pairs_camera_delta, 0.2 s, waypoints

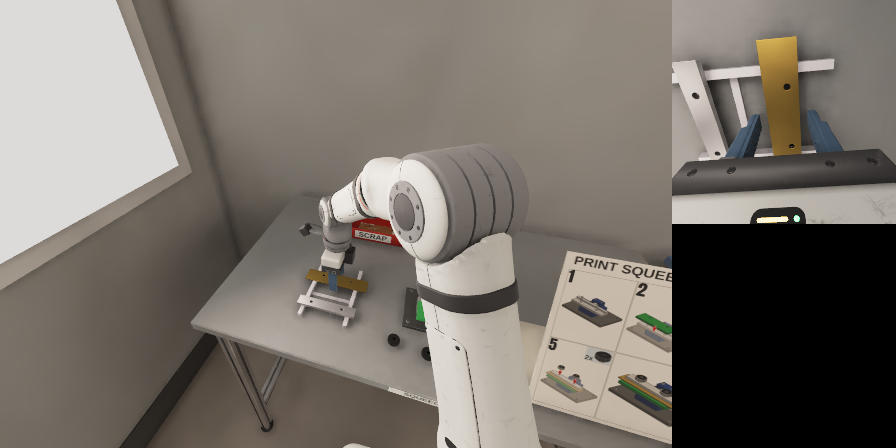R 2 148 742, 0 80 60, 29 -57 77, 56. Camera 590, 0 -80 -60

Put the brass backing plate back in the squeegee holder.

position x=+0 y=+0 z=+0 rotation rx=+0.2 ry=-0.1 rz=+0.1 grip=-26
